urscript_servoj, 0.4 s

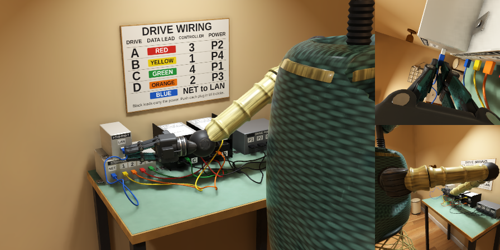R joints 98 27 54 108 -76 32 74, 730 173 117, 33 94 -3, 1 -4 -100, 10. Torso joints 595. Base. Camera -493 692 619, 82 -49 -30, -52 -85 -3
servoj([1.7043, 0.4794, 0.9508, 1.8882, -1.3280, 0.5543, 1.2962])
rq_move(232)
set_torso([0.595])
set_base([0.000, 0.000, 0.0000])

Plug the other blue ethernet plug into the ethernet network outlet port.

servoj([1.7034, 0.4751, 0.9519, 1.8813, -1.3181, 0.5572, 1.2846])
rq_move(242)
set_base([0.000, 0.000, 0.0001])
